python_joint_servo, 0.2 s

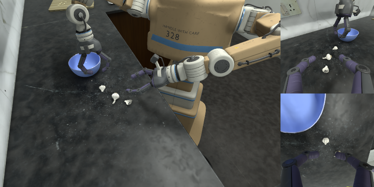R joints 138 43 -122 98 -69 32 30, 448 -292 923, 14 23 -96, -45 88 14, 38, tips 0 -28 130, 0 27 130. L joints 113 12 -117 90 0 8 -165, 475 -122 948, 18 -89 -42, -98 -20 -1, 63, tips 0 40 146, 0 -40 146. Torso joints 347. Camera 900 97 1401, -63 -27 -73, -38 92 -2
right.servo_j([2.409, 0.750, -2.121, 1.707, -1.201, 0.554, 0.527])
right.gripper.move(0.038)
right.move_thumb(0.000, -0.028, 0.130)
right.move_index(0.000, 0.027, 0.130)
left.servo_j([1.980, 0.212, -2.050, 1.577, 0.004, 0.142, -2.872])
left.gripper.move(0.063)
left.move_thumb(0.000, 0.040, 0.146)
left.move_index(0.000, -0.040, 0.146)
torso.move(0.347)

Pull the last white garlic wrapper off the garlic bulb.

right.move_thumb(0.000, -0.027, 0.130)
left.servo_j([1.984, 0.216, -2.048, 1.579, 0.002, 0.147, -2.870])
left.gripper.move(0.064)
